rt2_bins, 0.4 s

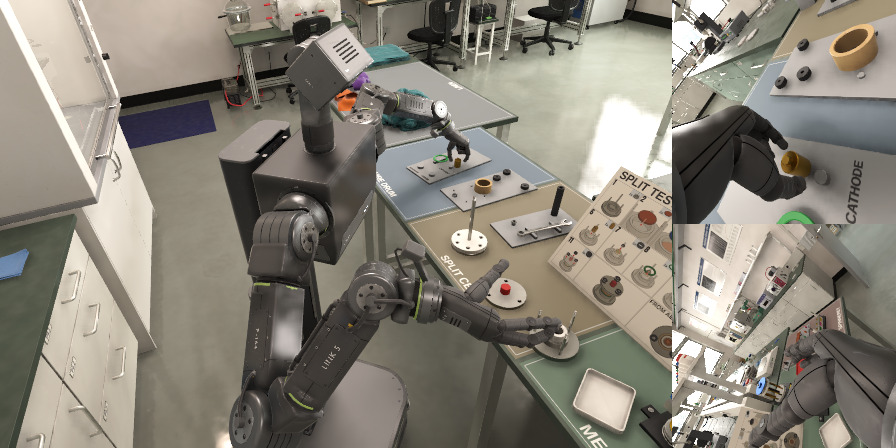R 475 -271 409, 69 73 4, 71 -65 -27, 81, tips 13 -10 103, 18 89 104, 3 90 105, -11 90 102, -24 88 86. L 233 733 39, 0 0 -100, -98 -17 0, 22, tips 13 -15 104, 13 -64 105, 5 -36 63, -8 -34 56, -18 -33 50. Base. Camera 434 -729 852, -36 72 -60, 92 39 -8

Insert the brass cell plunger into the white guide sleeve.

0 128 128 128 128 128 128 0 128 128 128 128 128 128 128 128 128 128 128 128 128 128 128 128 128 128 128 128 128 218 128 123 128 128 132 128 128 128 128 128 128 128 128 128 128 128 128 128
